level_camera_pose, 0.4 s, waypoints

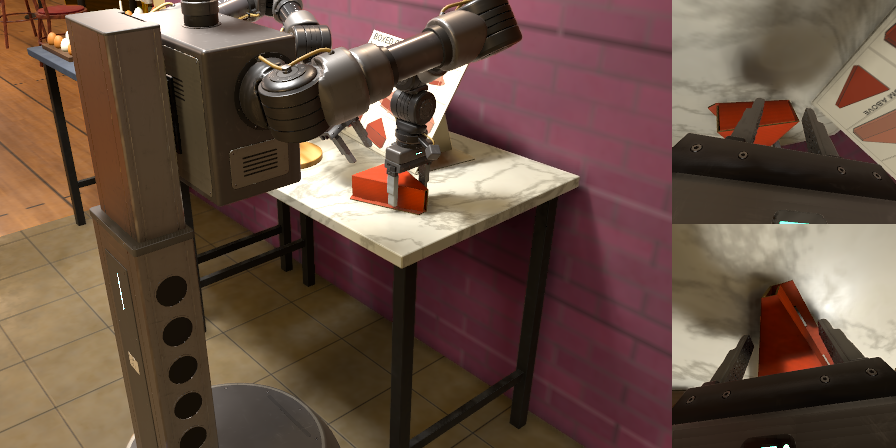R 150 672 1442, -2 100 2, -76 0 -66, 85. L 45 620 1580, 52 85 0, 65 -40 64, 50. Base. Camera 1497, -1 46 89, 100 2 0
R538668611498600502424500434085 L511655645552585500565460564050 B500500500

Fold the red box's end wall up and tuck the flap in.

R538666610498600502424500434085 L507645650553585500565460564050
